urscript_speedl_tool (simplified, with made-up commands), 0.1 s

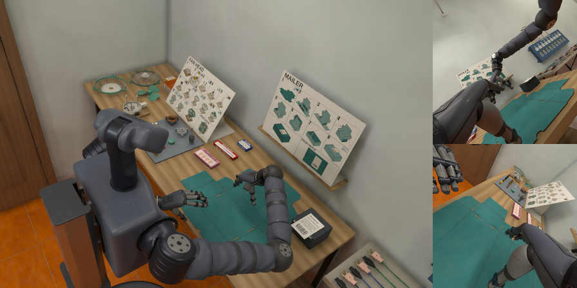R 221 1099 957, 2 100 -1, -57 2 82, 96, tips 15 -12 123, 21 106 124, 4 106 125, -13 107 122, -28 104 102. L 21 1116 863, 76 64 10, -64 77 -8, 96, tips 15 12 123, 21 -106 124, 4 -106 125, -13 -107 122, -28 -104 102. Base. Camera 1211, 6 66 75, 100 -9 0

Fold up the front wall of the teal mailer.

right: speedl(in_tool([-0.008, 0.008, 0.015, 0.00, 0.00, 0.00]), a=5)
right: rq_move(0)
right: set_thumb([0.000, 0.030, 0.005])
right: set_index([0.000, -0.030, 0.005])
right: set_middle([0.000, -0.035, 0.000])
right: set_ring([0.000, -0.035, 0.000])
right: set_little([0.000, -0.025, 0.015])
left: speedl(in_tool([0.000, 0.008, 0.007, 0.00, 0.00, 0.00]), a=5)
left: rq_move(0)
left: set_thumb([0.000, -0.030, 0.005])
left: set_index([0.000, 0.030, 0.005])
left: set_middle([0.000, 0.035, 0.000])
left: set_ring([0.000, 0.035, 0.000])
left: set_little([0.000, 0.025, 0.015])
set_base([0.000, 0.000, 0.00])
